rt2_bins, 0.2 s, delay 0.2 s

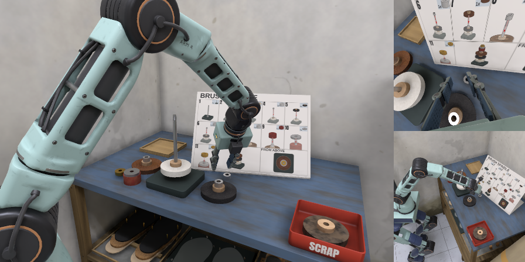R 603 131 66, 25 48 -84, 88 -47 0, 42. Base. Camera 22 -424 443, 61 72 -31, 76 -65 0

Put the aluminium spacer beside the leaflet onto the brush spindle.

0 133 127 126 128 128 119 177 128 128 128
